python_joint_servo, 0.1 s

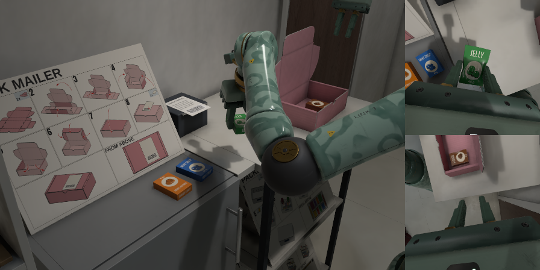R joints 84 55 -53 80 144 -130 -18, 541 -350 206, 0 36 -93, 100 1 0, 29. L joints 58 48 -42 112 102 -114 51, 522 235 109, 28 -19 -94, -56 -83 0, 43. Torso joints 279. Base. Camera 33 927 542, 58 -65 -49, -75 -66 -1
right.servo_j([1.463, 0.965, -0.917, 1.388, 2.511, -2.276, -0.322])
right.gripper.move(0.029)
left.servo_j([1.018, 0.832, -0.733, 1.955, 1.774, -1.984, 0.882])
left.gripper.move(0.043)
torso.move(0.279)
base.move(0.000, 0.000, 0.000)

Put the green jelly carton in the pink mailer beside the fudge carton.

right.servo_j([1.462, 0.965, -0.916, 1.387, 2.511, -2.276, -0.323])
left.servo_j([1.128, 0.714, -0.900, 2.027, 1.733, -2.079, 1.325])
left.gripper.move(0.042)
